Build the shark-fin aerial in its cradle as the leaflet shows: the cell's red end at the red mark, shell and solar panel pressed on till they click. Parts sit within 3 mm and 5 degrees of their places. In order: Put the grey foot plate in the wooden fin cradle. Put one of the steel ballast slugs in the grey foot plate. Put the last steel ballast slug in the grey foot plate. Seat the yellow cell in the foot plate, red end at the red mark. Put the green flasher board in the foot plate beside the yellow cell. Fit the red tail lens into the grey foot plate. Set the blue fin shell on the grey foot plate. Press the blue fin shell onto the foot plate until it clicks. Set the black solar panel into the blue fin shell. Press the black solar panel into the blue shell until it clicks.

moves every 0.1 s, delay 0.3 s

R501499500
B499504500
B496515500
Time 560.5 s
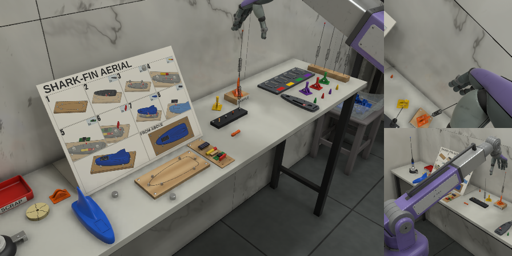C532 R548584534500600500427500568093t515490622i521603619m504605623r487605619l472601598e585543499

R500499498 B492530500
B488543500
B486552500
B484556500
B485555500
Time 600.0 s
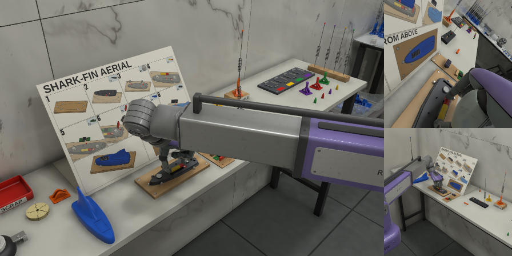C532 R492647440500600500573500568017t515520622i515573623m507533570r492528564l483531556e498596410

Rt500499500i500501500r500500499
Rr500499500
Rt500499500r500500501
Rt500499500i500499500r500501500
Rt500496500i500502500m500500501r500501500
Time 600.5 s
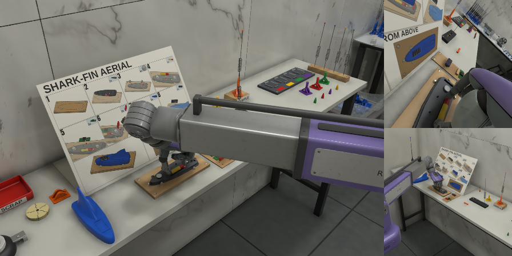C532 R492648440500600500573500568020t515519622i515576623m507533570r492528564l483531556e498597410

Rt500495500i500503500
Rt500495500i500503500
Rt500496500
Rt500497500
hold
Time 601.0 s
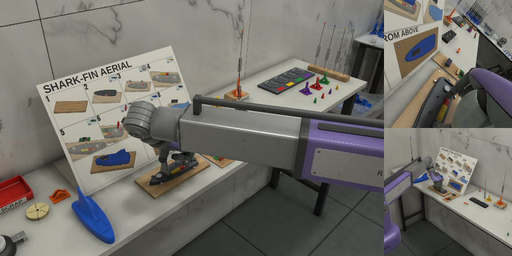C532 R492648440500600500573500568025t515515622i515578623m507533571r493529564l483531556e498597410

hold
R501495500
R501492500500501500500
R501491499t500502500m500501506r499500503l500500502
R501494499m500502510r499501506l500500505
R501496499m500502511l500500510
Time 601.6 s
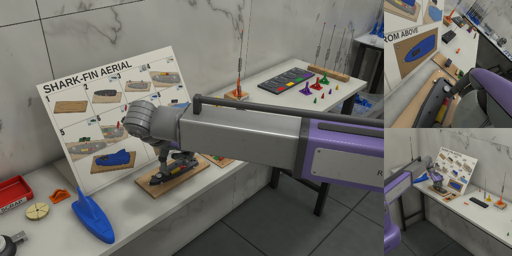C532 R492647440500600500573500568028t515513622i515579623m507533571r493529564l483531556e498596410

Rt500501500m499502508r499503506l500501510
Rt500502500i500497500m499502507r500502508l500501510
Rt500505500i500494500r500501506
Rt500508500i500491500l500501504
Rt500510501i500489500
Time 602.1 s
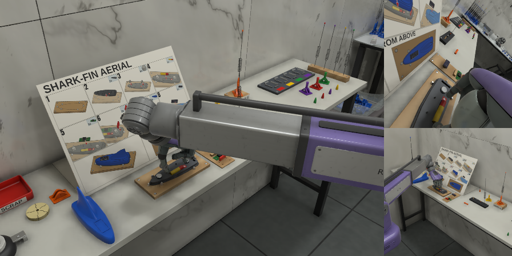C532 R492645439500600500574500568026t515515622i515579623m506535584r491531575l482532567e498594410

Ri500494500
Rt500506500i500495499
hold
Rt500501499i500498500
Rt501506498i501494499m500499499r500500498l501500499
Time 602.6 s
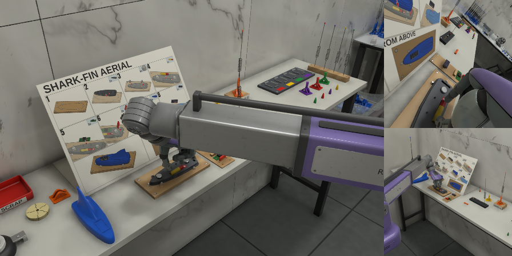C532 R492645439500600500574500568010t515526622i515567623m506536586r492531578l482532570e498594410

Rt500502500i500503500m500500501r500500499l500500501
Rt500499500i500502500m500500501l500500501
Rt500504499i500498500m500500499r500500499l501500500
Rt501511496i501488498m500498496r500499496l501499497
Rt500500501i499505501m500501500r499500500l501500500
